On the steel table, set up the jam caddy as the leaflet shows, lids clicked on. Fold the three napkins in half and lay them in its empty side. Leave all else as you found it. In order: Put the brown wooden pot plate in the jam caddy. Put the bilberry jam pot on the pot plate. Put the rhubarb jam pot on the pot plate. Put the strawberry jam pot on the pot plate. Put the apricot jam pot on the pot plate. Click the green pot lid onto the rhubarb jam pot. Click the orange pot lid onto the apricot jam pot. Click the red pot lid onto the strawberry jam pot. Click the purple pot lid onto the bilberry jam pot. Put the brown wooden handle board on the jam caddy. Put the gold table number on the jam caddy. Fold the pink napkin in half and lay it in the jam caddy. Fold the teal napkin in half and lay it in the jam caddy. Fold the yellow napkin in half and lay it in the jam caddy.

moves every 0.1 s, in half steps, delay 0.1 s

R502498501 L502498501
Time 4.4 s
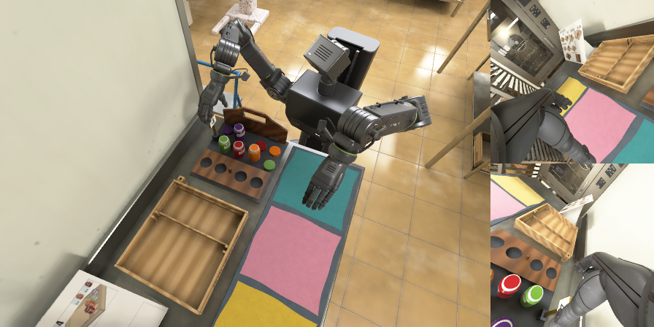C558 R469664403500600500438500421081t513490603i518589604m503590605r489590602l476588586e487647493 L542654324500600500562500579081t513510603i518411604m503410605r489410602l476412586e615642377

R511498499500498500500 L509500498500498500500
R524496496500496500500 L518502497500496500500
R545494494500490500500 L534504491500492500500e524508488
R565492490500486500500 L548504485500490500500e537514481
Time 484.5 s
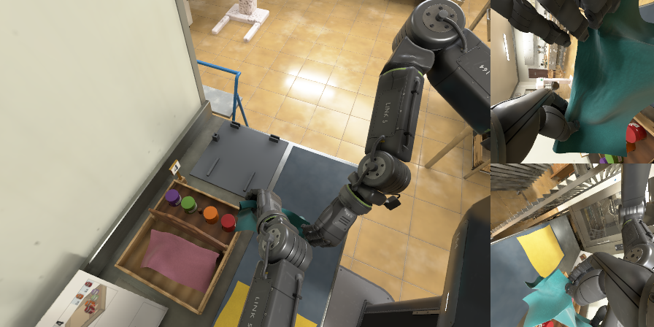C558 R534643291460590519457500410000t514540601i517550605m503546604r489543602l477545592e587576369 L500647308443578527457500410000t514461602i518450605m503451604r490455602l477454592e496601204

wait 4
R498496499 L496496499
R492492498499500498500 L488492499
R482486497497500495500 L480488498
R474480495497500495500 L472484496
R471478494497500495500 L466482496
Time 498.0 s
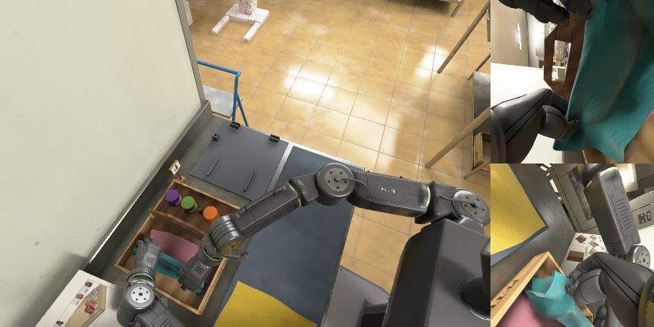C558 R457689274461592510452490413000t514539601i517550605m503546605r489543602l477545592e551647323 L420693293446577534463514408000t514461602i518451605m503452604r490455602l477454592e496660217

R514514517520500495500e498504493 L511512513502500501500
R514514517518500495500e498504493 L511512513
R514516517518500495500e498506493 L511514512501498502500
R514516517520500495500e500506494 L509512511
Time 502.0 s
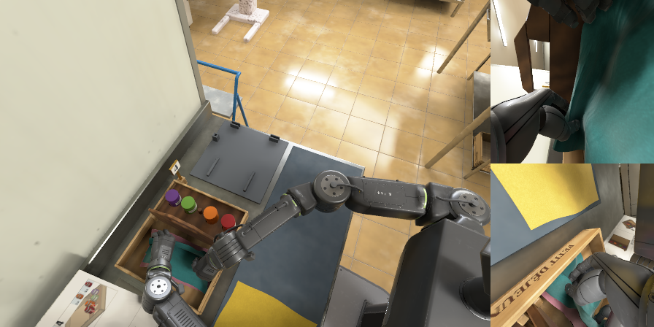C558 R464703288471580552455536418000t514539601i517550606m503547605r489544602l477546592e550653321 L426704304447572545464529411000t514461602i518451605m503452604r489454602l477453592e498670220

Rt499487503i501503500m500505501r500508500l500508500 Lt498513503l500493500
Li500496501
Rt500496501i500502500m500502500 Lt500504500
hold
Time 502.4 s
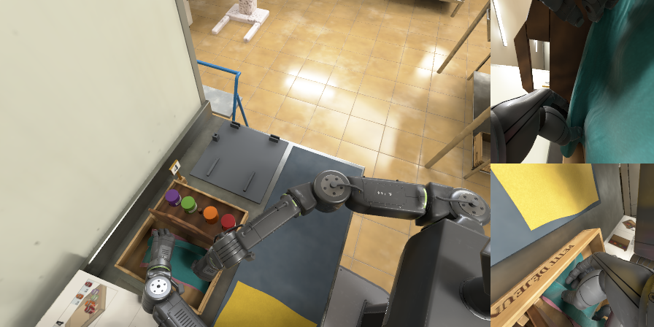C558 R464703288471581552455536418013t513527604i518552605m503552606r489552602l477553592e550653321 L426704304447572545464529411013t512473605i518448605m503448605r490447602l477446592e498670220

Rt500499500i500502500m500502500r500502500l500502500 Lt500502500i500498500m500498500r500498500l500498500
Rt500497500i500504500m500504500r500504500l500504500 Lt500504500i500496500m500496500r500496500l500496500
hold
hold
hold
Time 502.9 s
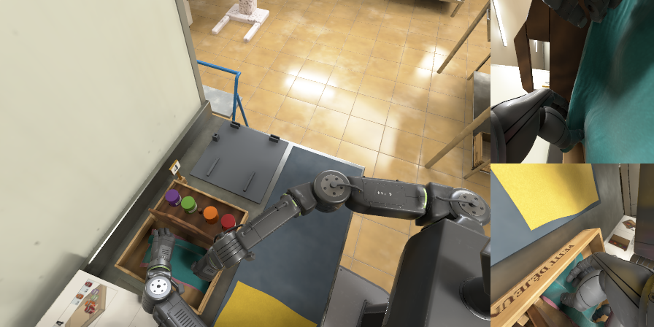C558 R464703288471580552455536418021t513523605i518556605m503557605r489557602l477558592e550653321 L426704304447572545464529411021t512478604i518444606m503444605r490443602l477442592e498670220

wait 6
L506498500
R506496502 L508496500
hold
hold
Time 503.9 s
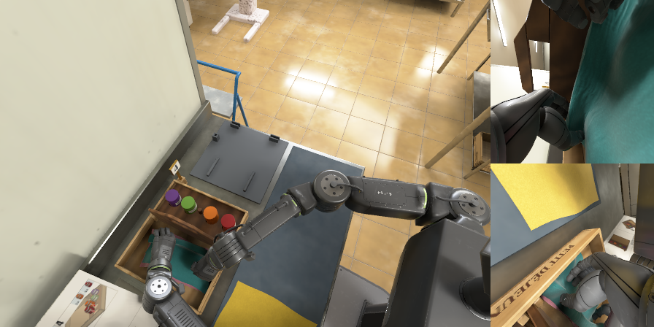C558 R464703288471580552455536418022t513522605i518556605m503557605r489557602l477558592e550653321 L426704304447572545464528411022t512478604i518443606m503443605r490443602l477442592e498670220

hold
R502490501498500501500 L504490499
R502482499496500501500 L502480499
R501470496493500504500 L503468497
R502462494490500505500 L506458495
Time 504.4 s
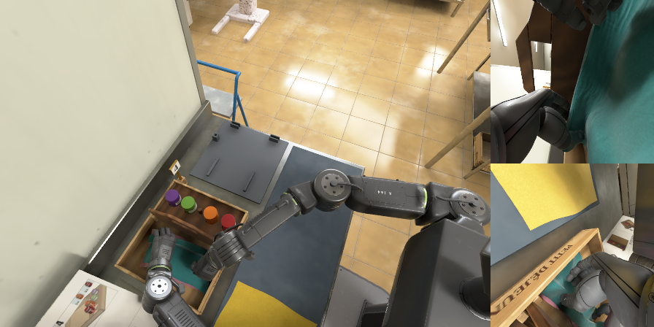C558 R464702288471581550455535418022t513522605i518556605m503557605r489557602l477558592e551652322 L426703304447572545464528411022t512478604i518443606m503443605r490443602l477442592e497669219

R502454494488500507500 L506450493
R502450492486500506500 L504446493498500499500e496468491
R503446490486500506500 L505444491496500501500e495462490
R503446488486500506500 L505446491493500504500
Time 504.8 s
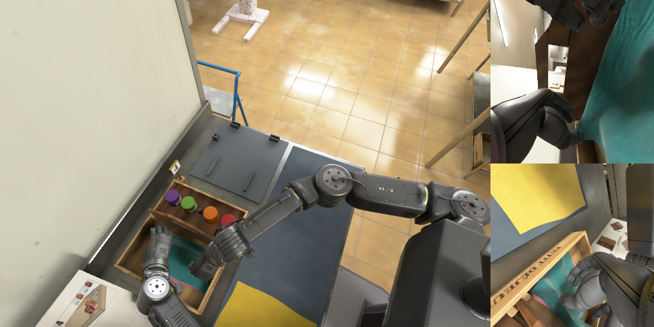C558 R464694287468583545454527416022t513522605i518556605m503557605r489557602l477558592e551649325 L426695303447572544464528411022t512478604i518443606m503443605r490443602l477442592e496664216

R504444487486500506500 L507448490490500505500
R504444487486500506500 L506448487490500505500
R504446487486500504500 L506446487490500505500
R504446487486500504500 L506446487488500505500
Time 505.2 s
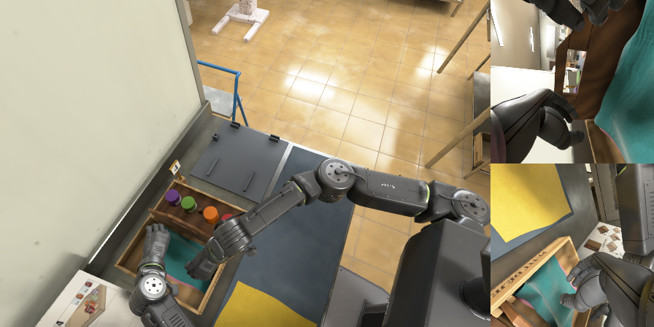C558 R464685284465586538453518414022t513522605i518556605m503557605r489557602l477558592e552646326 L426686301445573541463522410022t512478604i518443606m503443605r490443602l477442592e496658213

R504446487486500504500 L506446487488500505500
R504444487486500506500e503480503 L506448487488500505500
R504446485486500506500e504472501 L506446487490500505500
R506446487488500507500e504464501 L506448487490500505500
